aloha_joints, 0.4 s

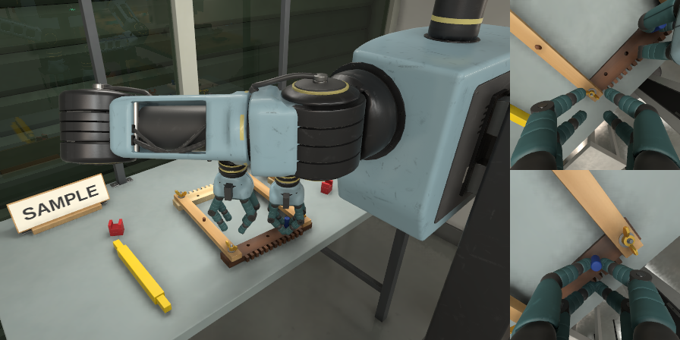R joints 42 18 -79 100 -135 93 34, 344 -10 40, 0 -3 -100, -73 -68 2, 7, tips 19 -10 131, 19 13 131, -19 5 130, -19 -5 129. L joints 87 43 -113 118 -105 69 -63, 370 131 108, 0 -1 -100, -79 -61 1, 24, tips 19 20 131, 19 -20 131, -19 -20 131, -19 20 131. Torso joints 801. Base. Camera -173 542 641, 65 -57 -50, -65 -76 1
[1.511, 0.746, -1.977, 2.067, -1.834, 1.198, -1.105, 0.22, 0.019, 0.020, 0.131, 0.019, -0.020, 0.131, -0.019, -0.020, 0.131, -0.019, 0.020, 0.131, 0.739, 0.320, -1.385, 1.754, -2.365, 1.627, 0.600, 0.06, 0.019, -0.010, 0.131, 0.019, 0.013, 0.131, -0.019, 0.005, 0.130, -0.019, -0.005, 0.129, 0.801, 0.000, 0.000, 0.000]

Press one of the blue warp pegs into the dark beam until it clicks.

[1.511, 0.744, -1.976, 2.063, -1.831, 1.198, -1.108, 0.22, 0.019, 0.020, 0.131, 0.019, -0.020, 0.131, -0.019, -0.020, 0.131, -0.019, 0.020, 0.131, 0.729, 0.321, -1.391, 1.725, -2.363, 1.595, 0.574, 0.00, 0.019, 0.010, 0.120, 0.019, -0.019, 0.112, -0.019, -0.021, 0.112, -0.019, 0.021, 0.113, 0.801, 0.000, 0.000, 0.000]
